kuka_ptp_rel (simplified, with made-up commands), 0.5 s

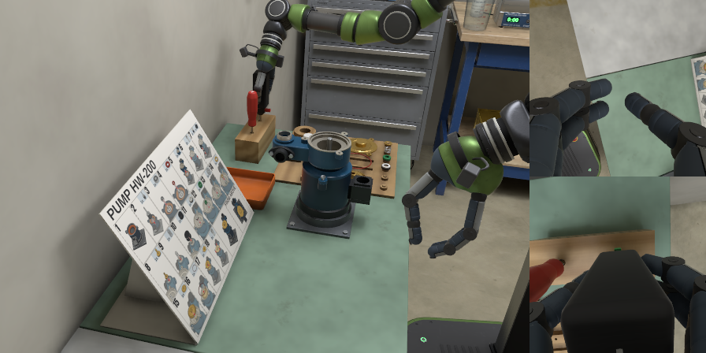R joints 23 40 52 41 -92 76, 699 -395 146, 16 -3 -99, -19 -98 0, 36, tips 0 -25 145, 12 28 146, -12 28 146. L joints 50 -6 138 44 -93 115, 400 456 293, 34 25 -91, 87 -45 20, 13, tips 0 15 145, 12 -14 147, -12 -15 147. Torso joints 723. Base. Camera 590 1042 740, 5 -85 -52, -100 -7 2

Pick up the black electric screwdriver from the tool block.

R: PTP_REL {A1 -0.02, A2 -0.32, A3 2.93, A4 0.07, A5 -1.94, A6 1.70}
R: GRIP(21.5)
L: PTP_REL {A1 0.08, A2 -0.01, A3 0.00, A4 0.07, A5 -0.02, A6 -0.04}
L: GRIP(12.4)
